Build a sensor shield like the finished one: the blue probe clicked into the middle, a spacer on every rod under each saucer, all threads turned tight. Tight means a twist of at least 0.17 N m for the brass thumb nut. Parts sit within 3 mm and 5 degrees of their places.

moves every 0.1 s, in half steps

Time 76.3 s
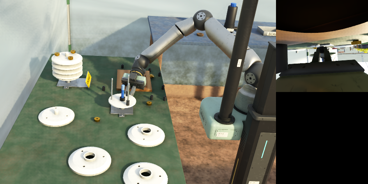C528 R502687586472547416595500468013e589604642

R511474535
R509454532
R509432532502496499500
R506418531500492500500
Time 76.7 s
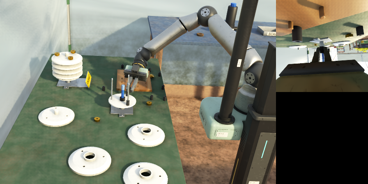C528 R504677594473547416595500469013e594597642

R493412508500484500500
R476412479500476500500e477488472
R459424450500470500500e451506463
R451440436500468500500
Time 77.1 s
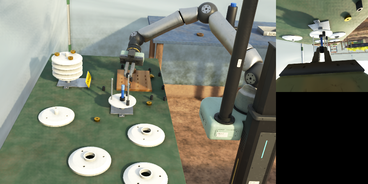C528 R500659591487547413599500485013e589594636

R447452424498468501500
R449458423498470501500
R454466432500476500500
R462476441500482500500
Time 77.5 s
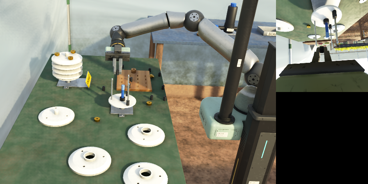C528 R489649575507547412600500508013e573602623

R475494461500490500500
R486510480500496500500
R494512494498498501500
hold
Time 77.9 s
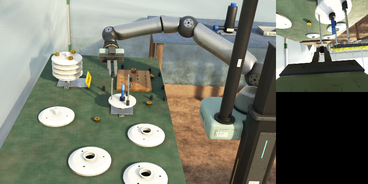C528 R485650569512547413599500513013e567606618

hold
R500500500
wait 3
R500502500
R500506500
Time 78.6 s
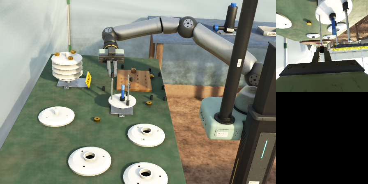C528 R485650569512547412599501514013e567607618

R500510500
R500510500
R500512500
R500512500
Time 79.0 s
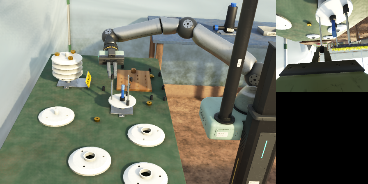C528 R485652569512547412599501514013e567607618

R498512501
R498508501
R500504500
hold
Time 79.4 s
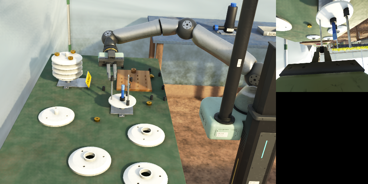C528 R485654569512547412599500514013e566608618

hold
hold
R500524500
R500548500
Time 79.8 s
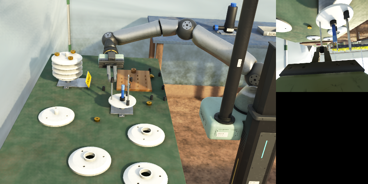C528 R485656569512547413599501513013e566609619

R500562500
R500564500
R500564500
R500560500
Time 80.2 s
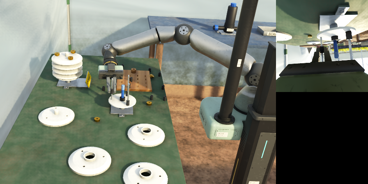C528 R485671569512547412599500514013e564616620

R500548500
R500536500
R500518500
hold
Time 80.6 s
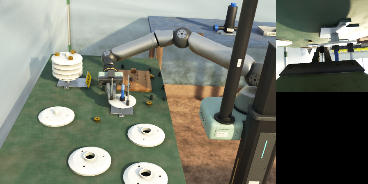C528 R485678569512547412599500513013e563620620

hold
R500500500500500500513
hold
hold
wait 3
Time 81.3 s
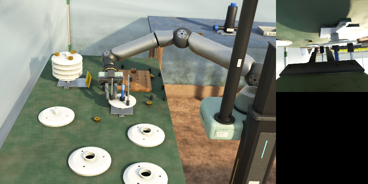C528 R485678569512547412599500513026e563620620

R500478500
R500454500
R500428500
R500410500
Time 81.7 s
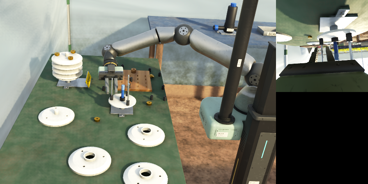C528 R485669569512547412599500513026e564615619

R502396496502500499500
R507398492504498500500
R522426471515490503500
R542464448528484505500e520430467
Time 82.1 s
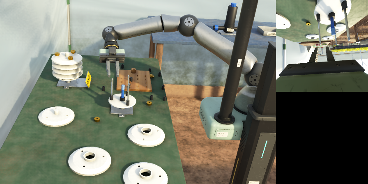C528 R487648566514552416599500516026e568602615

R554506430539478508500
R561536426544474512500
R562552423548472516500
R561556426550472519500
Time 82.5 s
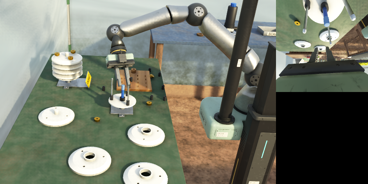C528 R500654550522577440594500534026e573586603

R559556427550470522500
R559554427549470525500
R559554427548472528500
R556552429544474528500
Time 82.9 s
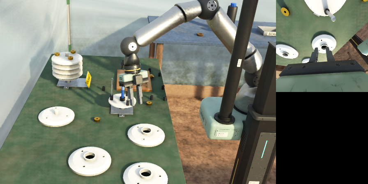C528 R513667534514596477584500555026e579574584

R551548436533478525500
R542542446525482520500
R527536463517488513500
R514530480508494507500
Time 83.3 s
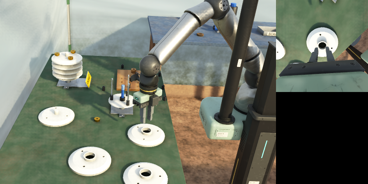C528 R522676522501600499575500566026e583570570

R506518494
hold
R500502500500500500500
hold
hold
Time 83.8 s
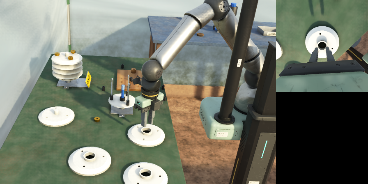C528 R523679521500600500575500567026e582571568

hold
hold
R500500500500500500532
hold
hold
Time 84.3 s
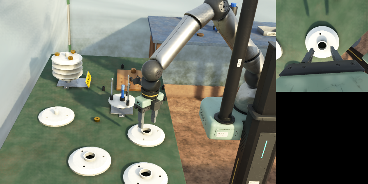C528 R523679521500600500575500567058e582571568

hold
R500506500
R501516502
R501528502
R501534502
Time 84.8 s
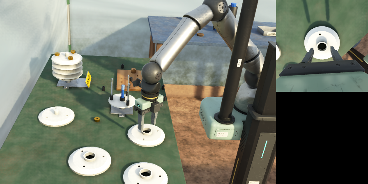C528 R523682522500600500575500566058e581572568

R500532500
R500524500
R500512500
R500504500
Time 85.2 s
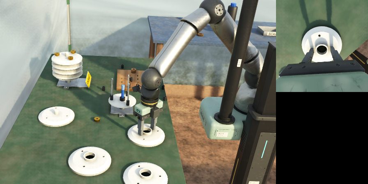C528 R523687522500600500575500566058e579574567

hold
hold
R500500500500500500460
R500500500500500500460
R500500500500500500460
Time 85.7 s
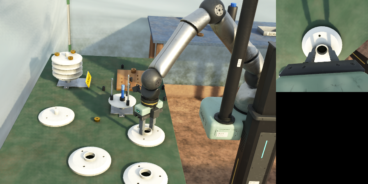C528 R523687522500600500575500566043e579574567

R500500500500500500490
R500500500500500500490
R500500500500500500490
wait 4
R500478500
R500454500
R500428500
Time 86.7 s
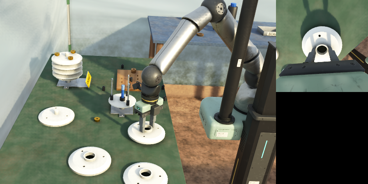C528 R523684522500600500575500567043e581572568

R498410501e533470518
R499394503500498500500
R494390510500494500500
R482402533500482500500
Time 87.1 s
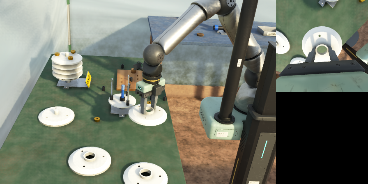C528 R523664522499600500574501567043e589565571

R466418561502468499500
R456442583501460497500
R450462593500456500500
R447476600500452500500
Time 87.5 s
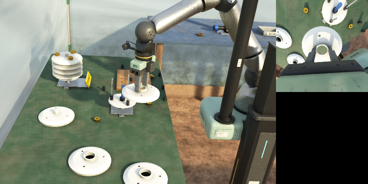C528 R515648537500600500555500584043e591564580

R446482603500452500500
R444490604500454500500
R447494600500456500500
R455510586501464502500
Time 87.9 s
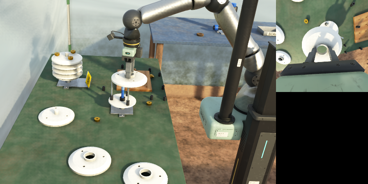C528 R501644562500600499518501598043e586569590

R464526567501472502500
R478534538501484502500
R491534512
R500520500502500499500
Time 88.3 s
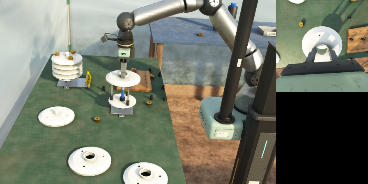C528 R496650571500600500505500600043e582573594

R502508499
hold
hold
hold
R500502500
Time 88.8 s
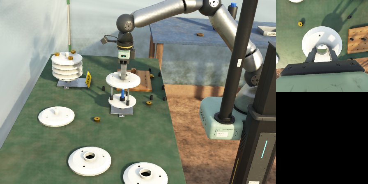C528 R496651571500600500505500600043e582573594

R500506500
R500510500
R500512500
R500512500
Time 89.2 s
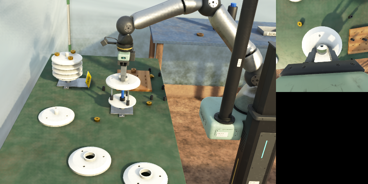C528 R496653571500600500505500600043e581574594

R500510500
R500510500
hold
hold
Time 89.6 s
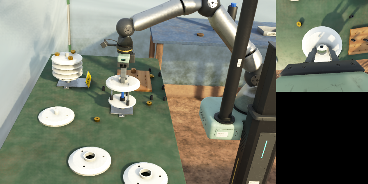C528 R496656571500600500505500600043e581574595

hold
R500524500
R500552500
R499564498
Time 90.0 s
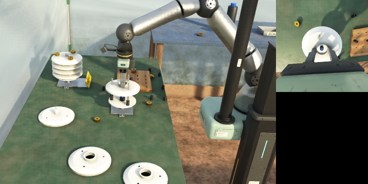C528 R496661571500600500505500600043e579576595

R500562500
R500554500
R500542500
R500522500e493510508
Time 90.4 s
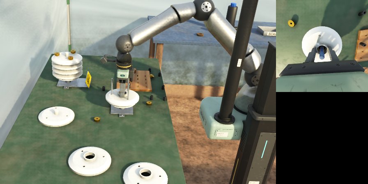C528 R496674571500600500505500600043e576579596

R500506500
hold
R500500500
hold
R500500500500500500511
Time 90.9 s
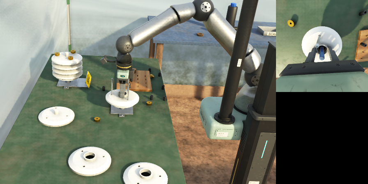C528 R496674571500600500505500600043e576580597

R500500500
hold
hold
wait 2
R500478500
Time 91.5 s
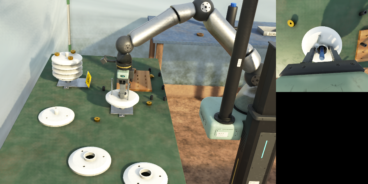C528 R497673571500600500505500600054e576580597

R500452500
R500424500
R501408502
R511406507
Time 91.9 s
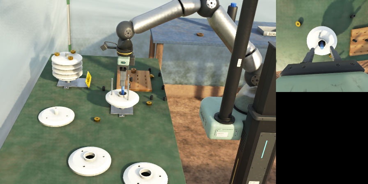C528 R497656571500600500505500600054e580575595

R523422517500500500500
R546472531
R566524547
R575558554
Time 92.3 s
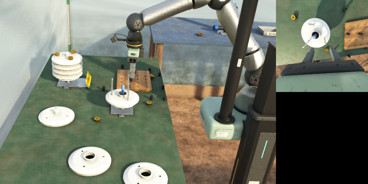C528 R506652578500600500505500600054e591567598

R575574554
R574580552
R574578552
R565572545500502500500
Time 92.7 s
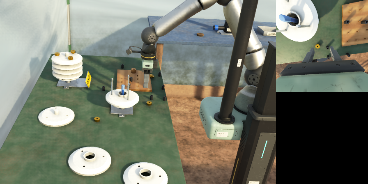C528 R524671591500600500505500600054e599563602

R554562538
R536548526
R519536512
R507520505
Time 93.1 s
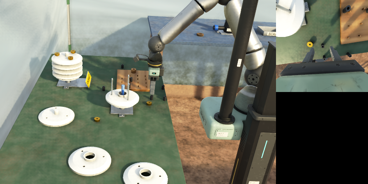C528 R531680595500600500506500600054e600564605

R502508503
hold
hold
hold
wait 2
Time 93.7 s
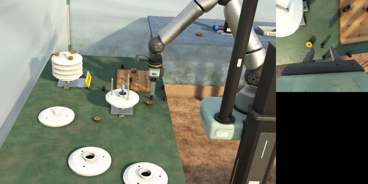C528 R531681596500600500506500600054e600564605

R500512500500500500472
R500524500
R500532500
R500532500
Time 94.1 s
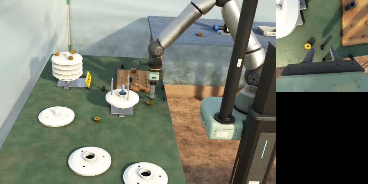C528 R531686596500600500506500600054e597566606

R501526502
R501520502
hold
hold
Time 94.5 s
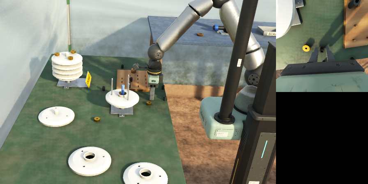C528 R531690596500600500506500600026e595568607

hold
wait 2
R500500500500500500474
hold
hold
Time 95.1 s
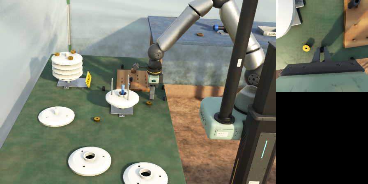C528 R531690596500600500506500600012e595567607

hold
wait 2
R500478500
R500452500e529482497
R500424500e543474491
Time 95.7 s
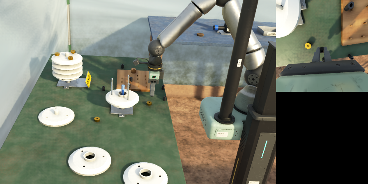C528 R531682596500600500506500600012e598565606

R495406499e547468482
R476396486e534474478
R456398475
R432416463
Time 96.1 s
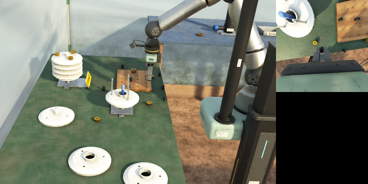C528 R526663593500600500506500600012e605560602

R414432455500498500500
R403446447
R399454445
R399460445
